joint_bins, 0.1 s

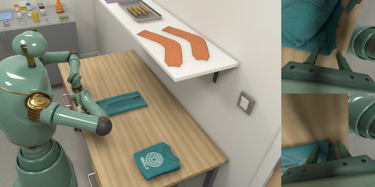R joints 89 35 -99 134 -144 92 -15, 351 -75 17, 9 18 -98, -100 2 -9, 56. L joints 81 31 -92 134 93 -104 46, 342 60 17, 10 -15 -98, -100 -1 -10, 56. Torso joints 240. Base. Camera 153 -1245 1142, 34 71 -62, 91 -40 3

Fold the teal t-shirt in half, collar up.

128 127 128 128 128 128 128 130 128 128 128 127 129 129 127 130 128 128 128 128
